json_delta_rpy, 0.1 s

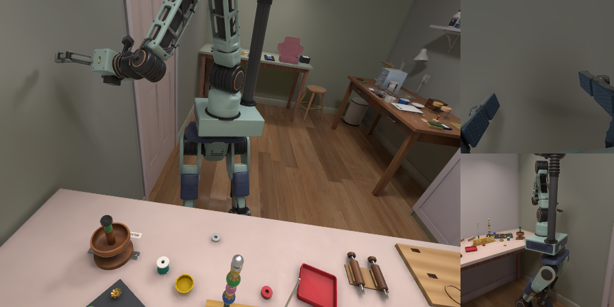R 90 -474 1150, -62 -75 -23, -61 65 -45, 129. Base. Camera 915 -210 1389, -80 24 -55, 21 97 13

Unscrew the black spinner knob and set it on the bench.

{"arm": {"position": {"x": 16.3, "y": 1.5, "z": -8.7}, "rotation": {"roll": -3.4, "pitch": -10.2, "yaw": -4.0}, "grip": 0.65}}
